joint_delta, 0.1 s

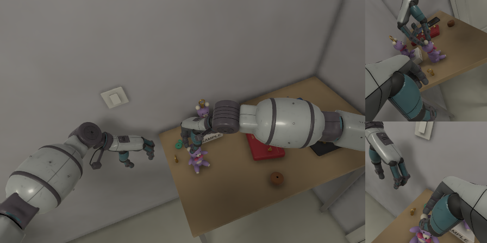R joints 96 2 -84 93 57 -59 54, 583 387 145, -21 21 -95, 71 70 0, 4, tips 22 40 153, 24 74 155, 9 56 79. L joints 83 95 -76 99 125 -55 -67, 531 589 112, 0 0 -100, -57 82 0, 61, tips 21 -17 153, 30 -98 155, 6 -99 154. Torso joints 484. Base. Camera 128 224 872, 61 22 -76, 15 -98 -16

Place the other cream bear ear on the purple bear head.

R500500500500500500500496t502514496i502488496m500500500 L500500500500500500500509t500518501i495480501m501529476 B500500500
